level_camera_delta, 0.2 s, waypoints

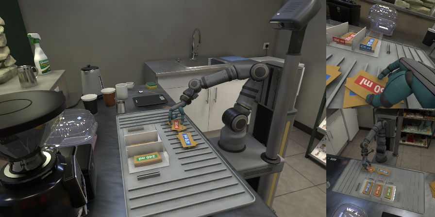R 51 482 912, 0 87 -50, -100 1 1, 25, tips 13 14 105, 13 65 105, 6 37 56. Base. Camera 509, -1 40 92, 100 3 0

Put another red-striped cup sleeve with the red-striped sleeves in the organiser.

R501487499500500500485t500504500i500497500m500500498 B500500500
